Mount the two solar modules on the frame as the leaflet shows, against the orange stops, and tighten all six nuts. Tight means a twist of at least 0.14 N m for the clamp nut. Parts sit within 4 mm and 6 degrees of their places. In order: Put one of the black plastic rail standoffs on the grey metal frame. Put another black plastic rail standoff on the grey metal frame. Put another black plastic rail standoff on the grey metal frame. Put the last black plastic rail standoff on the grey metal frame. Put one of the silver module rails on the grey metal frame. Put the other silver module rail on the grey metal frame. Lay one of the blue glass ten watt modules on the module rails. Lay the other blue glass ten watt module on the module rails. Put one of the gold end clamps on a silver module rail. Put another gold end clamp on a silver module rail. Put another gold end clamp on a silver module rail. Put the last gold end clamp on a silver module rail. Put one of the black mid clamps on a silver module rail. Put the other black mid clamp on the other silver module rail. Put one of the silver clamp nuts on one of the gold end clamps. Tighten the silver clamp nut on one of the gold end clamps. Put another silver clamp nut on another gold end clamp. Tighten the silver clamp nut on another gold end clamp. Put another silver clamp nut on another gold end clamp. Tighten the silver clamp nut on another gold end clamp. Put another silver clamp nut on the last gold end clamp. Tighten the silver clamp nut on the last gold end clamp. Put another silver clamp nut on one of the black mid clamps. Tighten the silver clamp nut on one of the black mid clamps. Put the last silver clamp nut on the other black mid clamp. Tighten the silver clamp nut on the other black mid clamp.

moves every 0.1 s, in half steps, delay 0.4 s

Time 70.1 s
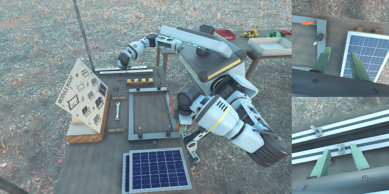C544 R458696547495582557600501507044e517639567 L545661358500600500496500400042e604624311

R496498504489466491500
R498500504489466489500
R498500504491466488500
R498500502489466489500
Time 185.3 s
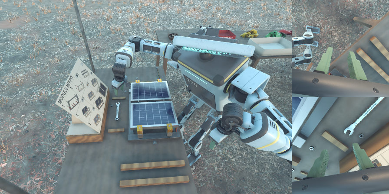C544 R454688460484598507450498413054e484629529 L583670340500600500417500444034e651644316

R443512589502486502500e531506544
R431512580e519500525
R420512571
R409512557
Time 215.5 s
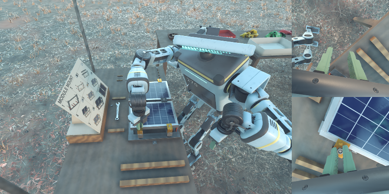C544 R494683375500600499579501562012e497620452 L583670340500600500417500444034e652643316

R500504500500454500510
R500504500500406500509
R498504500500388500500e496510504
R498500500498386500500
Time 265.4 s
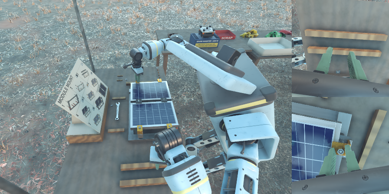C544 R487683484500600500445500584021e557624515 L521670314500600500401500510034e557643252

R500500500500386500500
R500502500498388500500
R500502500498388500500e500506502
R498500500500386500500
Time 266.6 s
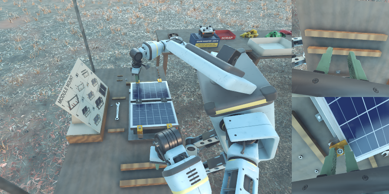C544 R487683484500600500482500402013e557627516 L521670314500600500401500510034e557643252

R500502500500614500500e500496500
R500502500500612500500
R500502500500614500500e498492498 Le500496500
R500502500500614498500 Le498508500
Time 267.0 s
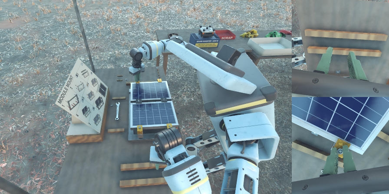C544 R487683484499600500421499439012e557626516 L521670314500600500401500510034e557643252

R500502500500614498500
R500502500500614500500
R500502500502614500500e500492498
R500502500500612498500
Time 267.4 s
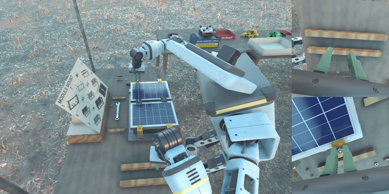C544 R487683484499600499402499518012e557625516 L521670314500600500401500510034e558642252

R500502500500612498500
R500502500500612500500e500492498
R500502500500612500500
R500502500500614500500
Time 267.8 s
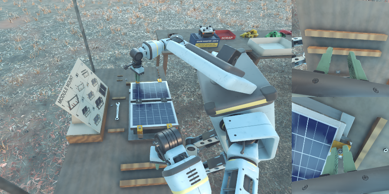C544 R487683484499600500448500585012e557624516 L521670314500600500401500510034e557643252

R500502500500612498500e498492496
R500502500500612498500
R500502500500614500500
R500502500500614500500e500490498
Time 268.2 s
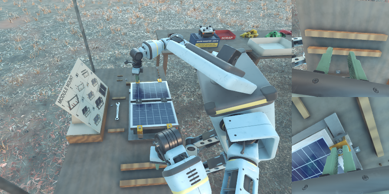C544 R487683484499600500528500596012e557622515 L521670314500600500401500510034e557643252

R500502500500612500500
R500502500500612500500
R500502500500614500500
R500502500500612500500e498490496
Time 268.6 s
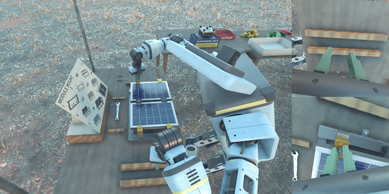C544 R487683484499600500590501544012e557621515 L521670314500600500401500510034e557643252

R500502500500606498500
R500502500500566500500
R500502500500526500500
hold
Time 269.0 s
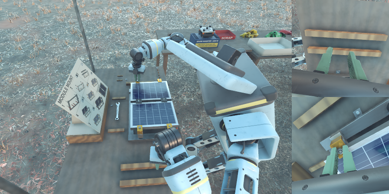C544 R487683484499600499593501463012e557620515 L521670314500600500401500510034e557643252

hold
R500502500500452500510
R500502500500406500509e498506500
R500500500500388500500
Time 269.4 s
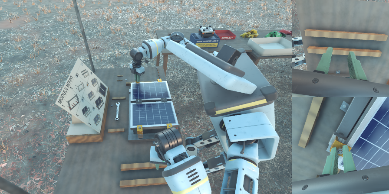C544 R487683484499600499571500429012e557619514 L521670314500600500401500510034e557643252

R498498500500388500500e498506500
R500498500500388500500
R500500500498388500500e502502502
R500502500498388500500
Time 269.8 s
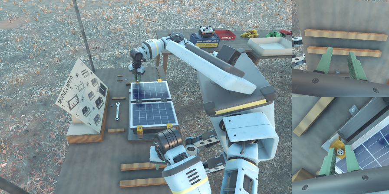C544 R487684484500600500594500466021e557620515 L521670314500600500401500510034e557643252

R500500500500386500500
R500500500500386500500
R500500500500388500500e500502500
R500500500500388500500
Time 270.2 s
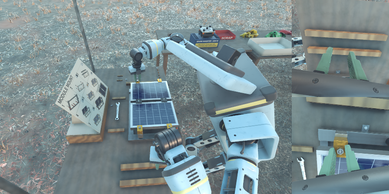C544 R487683484499600499589501546021e557621515 L521670314500600500401500510034e557643252

R500498498500386500500
R500500500500386500500e502504502
R500502502500386500500
R500500500498386500500
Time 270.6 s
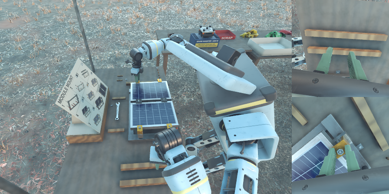C544 R487683484500600500525500597021e557623515 L521670314500600500401500510034e557643252

R500500500498388500500e498506500
R500500500500388500500
R500500500500388502500e500500500
R500502500500388500500
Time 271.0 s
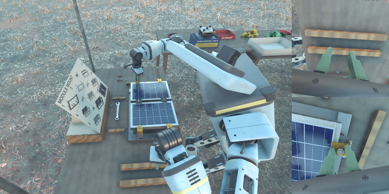C544 R487683484500600500444500583021e557624515 L521670314500600500401500510034e557643252

R500500500500388500500
R500500498500386500500e500506500
R500500500500386500500
R500500500500388500500e500500502
